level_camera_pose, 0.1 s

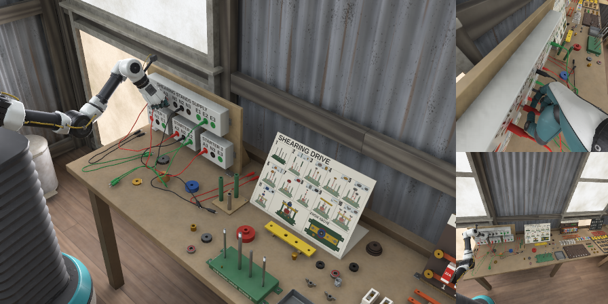R -289 1048 1775, 6 86 50, 73 30 -61, 1, tips 18 35 105, 20 57 108, 7 45 63, -10 43 57, -22 42 51. Base. Camera 1271, 0 59 81, 100 0 0
R428762694506586550573530439001t500500500i500500500m500500500r500500500l500500500 B500500500

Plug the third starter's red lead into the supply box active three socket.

R428762695506586550573530439000t503523485i505476481m500500501l501500501
